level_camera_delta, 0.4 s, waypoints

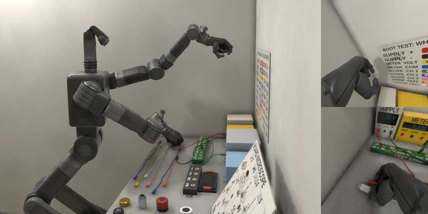R 55 591 1694, 2 87 50, 96 13 -26, 8, tips 18 30 107, 18 63 107, 6 43 74, -10 41 66, -21 39 59. L 346 81 1576, 39 90 -18, -89 33 -32, 8, tips 18 -30 106, 18 -64 108, 6 -43 74, -10 -40 66, -22 -39 59. Base. Camera 1339, -1 21 98, 100 5 0

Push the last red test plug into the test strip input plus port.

R499505500500500501494t500505500i500497502m500500500r500500500l501500498 L500501501500498499501t500500500i499499499m500500500r500500499l500500500 B500501501
